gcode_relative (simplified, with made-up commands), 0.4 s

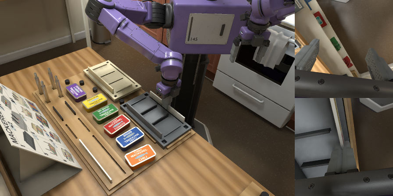R 394 -200 56, 0 0 -100, -61 79 0, 4. L 346 96 258, 0 0 -100, 0 100 0, 94. Base. Camera 1132 -341 757, -74 6 -67, 4 100 4

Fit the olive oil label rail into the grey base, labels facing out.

T1 G91 G1 X0.3 Y-0.1 Z-6.7 A0.0 B0.0 C0.0 S0.0
